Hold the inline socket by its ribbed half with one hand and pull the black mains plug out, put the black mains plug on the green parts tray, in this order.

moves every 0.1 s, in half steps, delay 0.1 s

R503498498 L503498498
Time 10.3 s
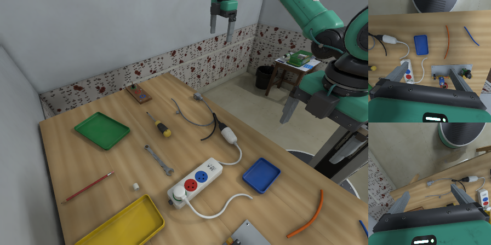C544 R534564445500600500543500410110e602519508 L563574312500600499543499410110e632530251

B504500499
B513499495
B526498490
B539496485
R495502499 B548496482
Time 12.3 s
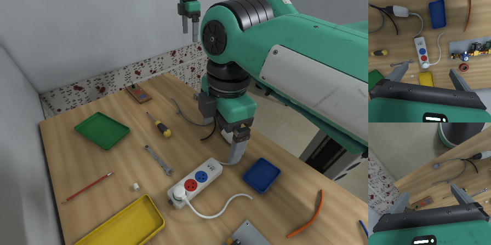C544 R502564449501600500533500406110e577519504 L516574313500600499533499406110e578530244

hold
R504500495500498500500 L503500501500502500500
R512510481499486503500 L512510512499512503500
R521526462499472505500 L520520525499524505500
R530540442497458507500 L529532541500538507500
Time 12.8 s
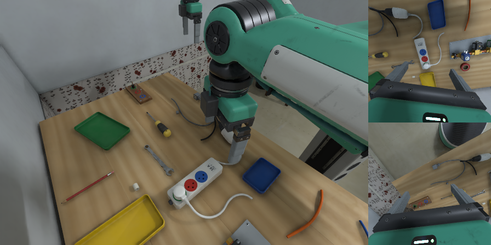C544 R503565446500600500539500408110e577520504 L517575314499600499528499404110e578531244

R536550427495448508460 L534540552500550507460
R539556421495442508460 L537544557501554509460
R540558420492440507460 L538544559502554511461
R542556419491440505469 L539544561502556511500e482522513
R541556417491440505500 L540546562503556510500e480524514
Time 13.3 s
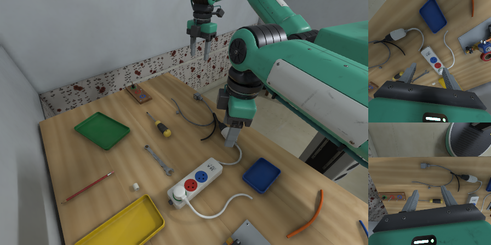C544 R512579427495600494578500437049e572525505 L526586329491600501483500401070e574536246

R543558416491440505500 L540546562503556510500e479528515
R543558416489440504500 L539546561505556509500e479534515
R544558418488440503500 L539548561507556508500
R542558419489440502500 L537548562507554508500
R542560419489440502500 L537550562507554508500
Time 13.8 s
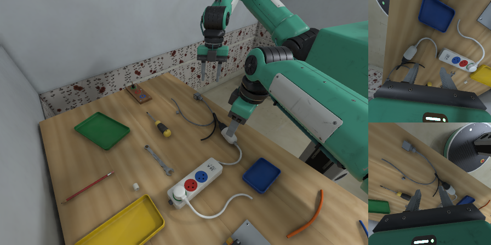C544 R523595406498599483599500486047e563525500 L535599345486598511437500422057e569543250

R541562421488440500500 L536552560509556507500
R542566426489440497500 L534556557509554504500
R539568432489446497500 L529556552508550505500
R529564447493464500500 L519556540505532504500
R519554465 L509548527
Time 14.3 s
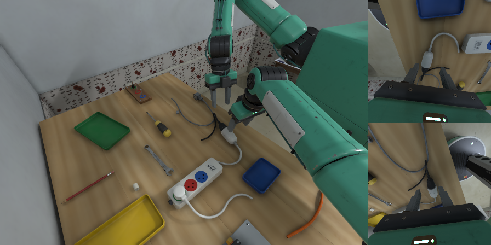C544 R533612388509597476593500536047e547522486 L543613360490597523409500459057e563556255

R509532480498496501500 L504530514
R505510492
hold
hold
hold
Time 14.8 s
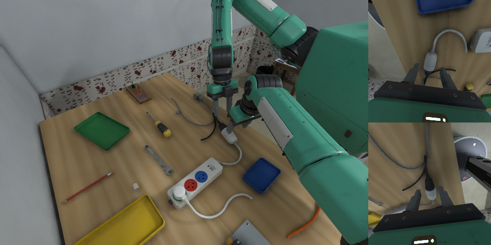C544 R534618384510597476592500539047e541521479 L543619363490597524408500461057e561560258

hold
L503498498
R503498498 L503496498
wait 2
R502498499
hold
R505508492 L502510499
R509526483502500499500 L499530498
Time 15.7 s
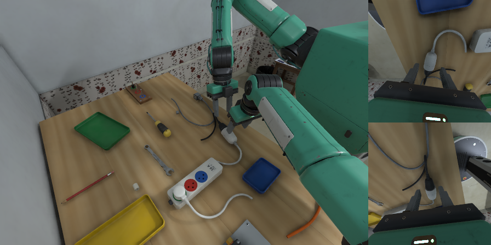C544 R534618384510597476592500539047e541521479 L543618363490597524408500461057e561560258

R511544475 L497550499502500499500e498526501
R510556470502502499500 L495562503
R511556475 L496558505
R510546482 L498544508
R507534489 L500532507
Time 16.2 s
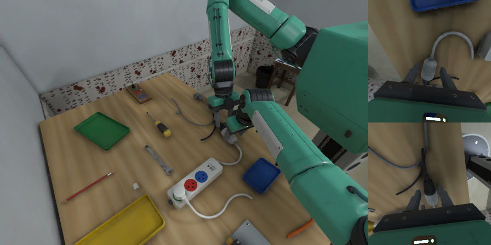C544 R536629379511597477592499539047e532521467 L542631363490597524408501461057e561567259

R507526491 L500524507
R506516494 L500516504
R502506496 L501508502
R502500499
hold
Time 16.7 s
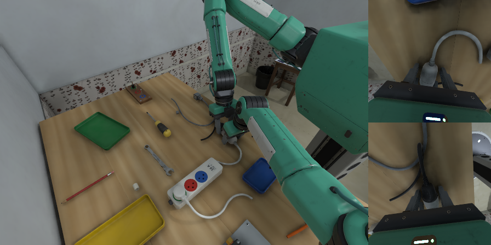C544 R537636377511597477592499538047e528523461 L542637365490597524408501461057e560571261

L502496499500502500460
L502496499500502500460
L502498499500500500460
L502498499500500500490
R502498499500500500460 L502498499501500502490
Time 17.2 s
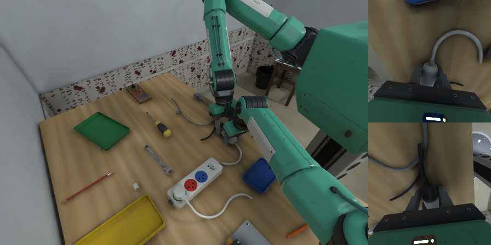C544 R537636377511597477592499538047e528523461 L542637365491597524408501462039e560571261

R502498499500500500460 L502498499501500502490
R504498500500500500460
hold
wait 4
R503498498500500500510
R503498498500500500506
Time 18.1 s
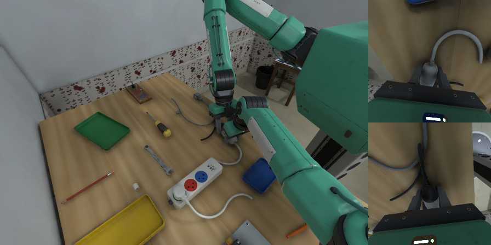C544 R537636377511597476592499538041e528523462 L542637365490596525407500462039e560571261

hold
hold
R501500502
R499500505
R499500505
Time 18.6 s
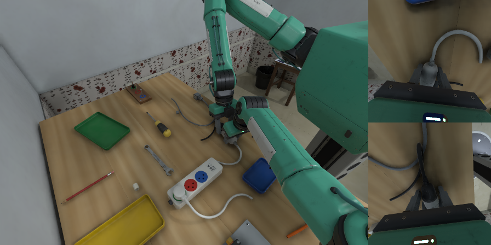C544 R537636377511597476592499538047e528523462 L542637365490596525408500462039e560571261

R499498503
hold
hold
R503498501501500502460
R503498501501500502460
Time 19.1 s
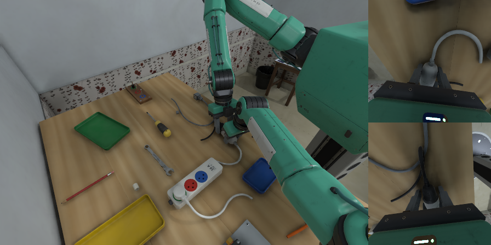C544 R537636378511597476592499538047e528524463 L542637365490596525408500462039e560571261

R503498498500500500460
R503500498500500500490
R503500498500500500490
R504498500500500500490 L502498499
hold
hold
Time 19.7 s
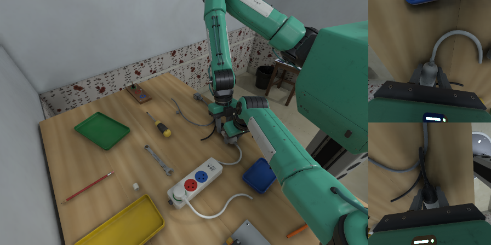C544 R537636378510597476592499538034e528523463 L542637365490596525407500462039e560571261

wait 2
R500498504
R498498508
R497500514
R494500517
R495498522
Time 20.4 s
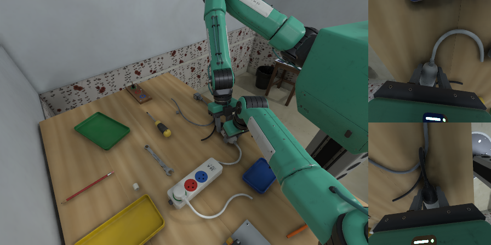C544 R536636379511596475592499538034e529524464 L541637366490596525407500462039e560571261

R492498526
R490498530
R490498530
R490496527
R491498524
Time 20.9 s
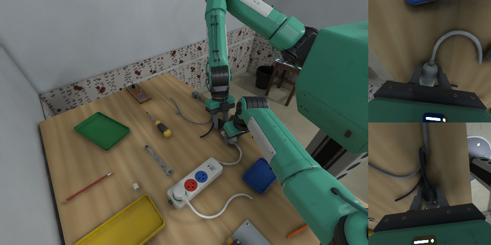C544 R534636385511597476592499538034e532525471 L542637365490596525408500462039e560571261

R495498515
hold
hold
hold
hold
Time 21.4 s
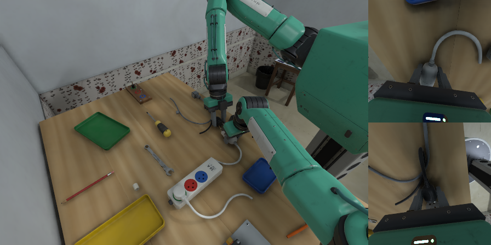C544 R533636387510597477592499538034e534526474 L542637365490596525408500462039e560571261

hold
R503498501
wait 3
R504474500 L502498499500500500522
R503450501 L503494498
R503424501 L506470494
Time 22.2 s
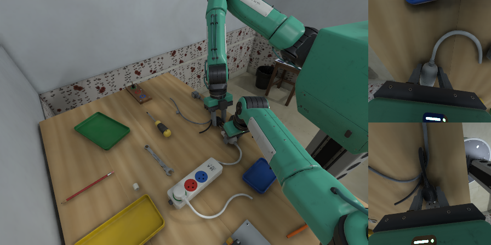C544 R533634388510597476592499538034e535526476 L542637365490596525408501462053e560571261

R501410502 L509442488
R501402502 L514416480
R503404501 L525404476
R503418501 L542404473
R503436501 L558412472
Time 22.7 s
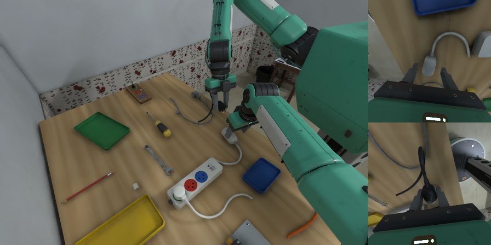C544 R533612388510597476592500538034e546520484 L544621362490596525408500462061e562562256

R503464501 L571422471
L580430470
L586434469
L585436470e530452473
L575444474499500498500
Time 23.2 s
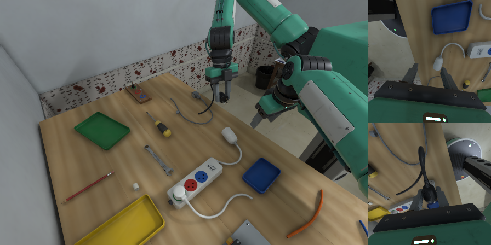C544 R533603389510597477592499538034e549519486 L562601354490596525408500461061e569549248

L560454480
L535474488
hold
hold
hold
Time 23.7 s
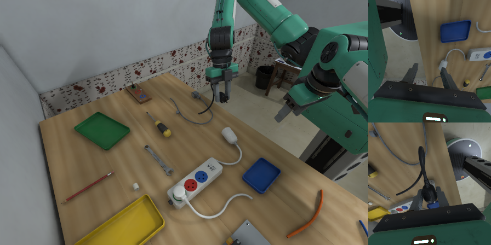C544 R533604389510597477592499538034e550519486 L574592350490597524408500461061e573542244

hold
hold
L504498500
R502498499
L504498500
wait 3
B500498503
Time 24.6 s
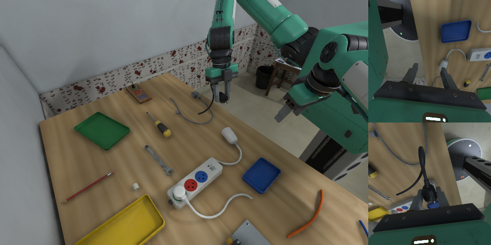C544 R533604389510597477592499538034e549519486 L574592350490597524408501461061e573542245

B500493513
B501485527
B501477541
B502470553
B502465563
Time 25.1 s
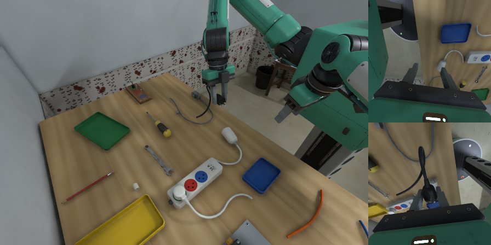C544 R529604385512597478589499546034e539519484 L573592350488597523412501453061e580542245

B503461571
B503459576
B503458577
B503459575
B503461571
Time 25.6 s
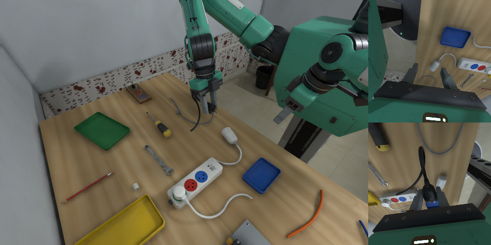C544 R519604372518597482574499568034e504519472 L571592351483597519427501432061e604542250

B502465564
B501470554
B501477541
B501485527
B501493513
